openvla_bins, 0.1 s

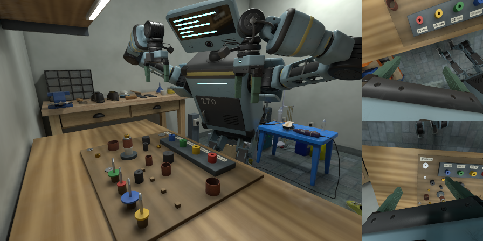R -112 -191 851, 3 97 25, 78 14 -61, 110. L 205 -76 585, 2 97 25, -10 -25 96, 110. Base. Camera 308, -3 -97 -25

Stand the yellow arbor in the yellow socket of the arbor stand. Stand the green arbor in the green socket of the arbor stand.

128 128 128 128 128 128 255 128 128 128 128 128 128 255 128 129 128
